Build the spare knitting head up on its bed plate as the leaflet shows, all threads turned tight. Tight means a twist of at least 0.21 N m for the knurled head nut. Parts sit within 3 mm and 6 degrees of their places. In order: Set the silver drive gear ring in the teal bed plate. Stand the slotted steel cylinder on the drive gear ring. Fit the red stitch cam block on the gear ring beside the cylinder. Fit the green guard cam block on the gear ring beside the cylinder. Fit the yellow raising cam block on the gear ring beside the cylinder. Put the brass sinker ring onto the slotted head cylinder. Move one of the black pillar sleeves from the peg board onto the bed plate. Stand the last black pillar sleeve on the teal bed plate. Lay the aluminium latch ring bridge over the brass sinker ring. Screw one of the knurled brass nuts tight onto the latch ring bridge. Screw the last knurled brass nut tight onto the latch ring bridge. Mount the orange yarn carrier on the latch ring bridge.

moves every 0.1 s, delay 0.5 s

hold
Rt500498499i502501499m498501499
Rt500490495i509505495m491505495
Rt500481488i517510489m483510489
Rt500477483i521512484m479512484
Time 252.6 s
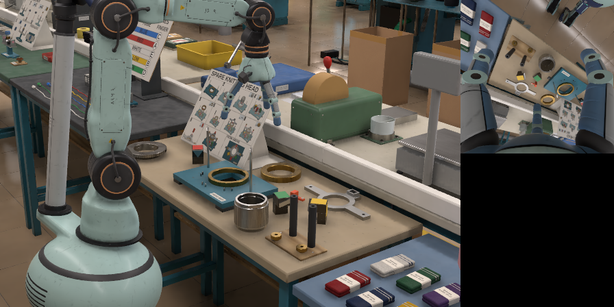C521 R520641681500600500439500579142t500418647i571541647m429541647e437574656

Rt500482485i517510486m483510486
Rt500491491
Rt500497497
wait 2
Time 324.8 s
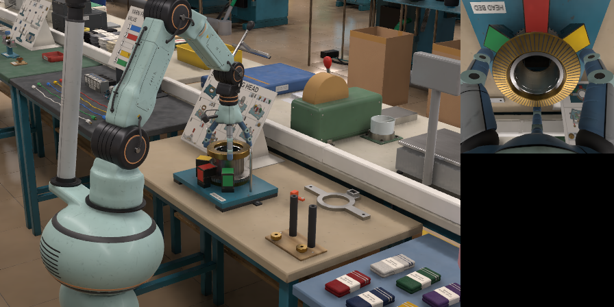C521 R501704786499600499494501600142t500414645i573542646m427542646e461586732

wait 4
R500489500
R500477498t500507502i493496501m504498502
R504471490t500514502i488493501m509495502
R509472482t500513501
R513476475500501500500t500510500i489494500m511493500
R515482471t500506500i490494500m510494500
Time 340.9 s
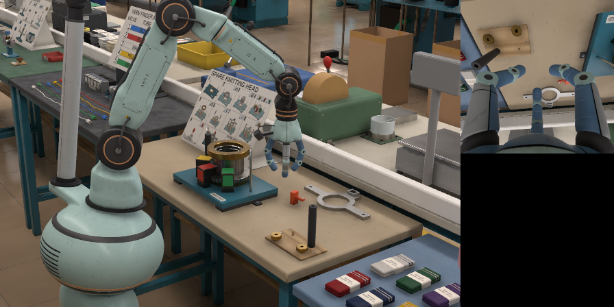C521 R544692704498600502502498600046t500469646i527516647m473516646e473585704

R506507490
R502503497499500499500
hold
hold
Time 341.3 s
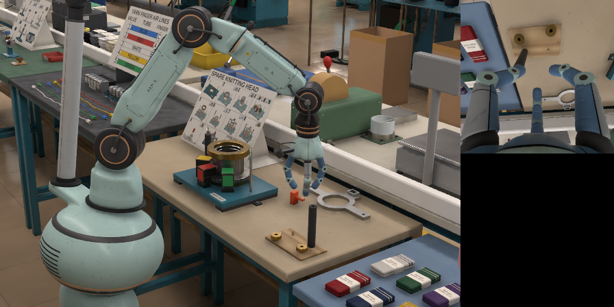C521 R556697684499600502501498600046t500469646i527516647m473516646e484591697

hold
R500508500
R500517500499499500500t500504500i497498500m504498500
R501523500t500507498i491495496m508495497
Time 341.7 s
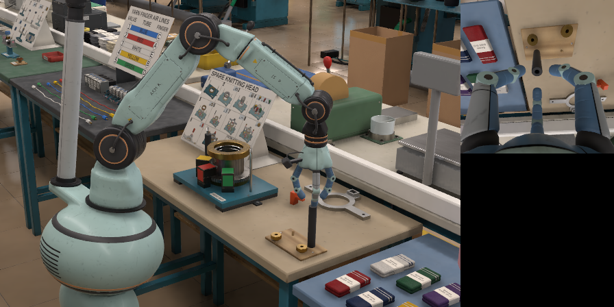C521 R558700680500600501501499600046t500469646i527516647m473516646e485593696

R501525500t500503500i497498500m503498500
R500522500t500507498i490494497m509495497
R500518499t500498501i502501501m498501501
R500510499t500498501m498501501
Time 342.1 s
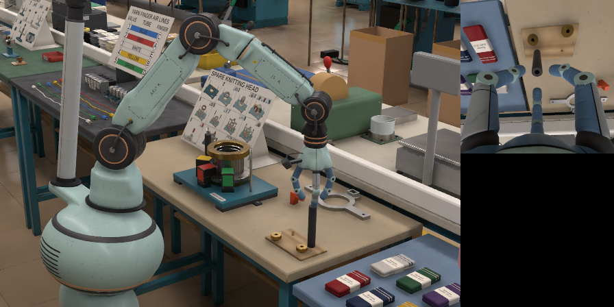C521 R558702680500600500501500600046t500469646i527516647m473516646e487594696

R500503500i505503502
Rm498501501
Rt500505500i496498500m504498500
Rt500512500i490494500m510495500
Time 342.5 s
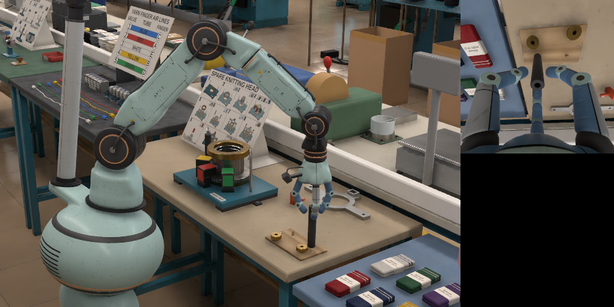C521 R558712680499600500500500600029t500477645i519511645m480511645e491597695

Rt500512500i489494500m510494500
Rt500503499i496498499m504498499
Rt500512494i484491491m515491492
Rt500519489i476486483m524486484
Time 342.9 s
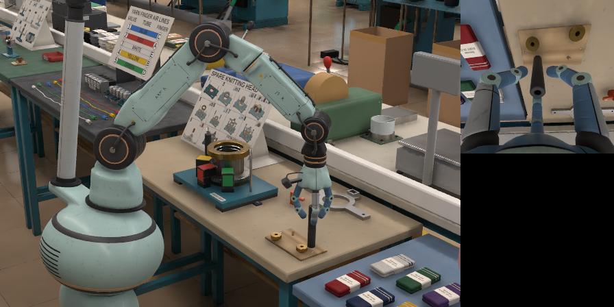C521 R558714680500600500500500600036t500474647i522513647m478513646e491597695

Rt500525486i470482477m530483478
Rt500526484i468481473m531483475
hold
Rt500524484m530484476
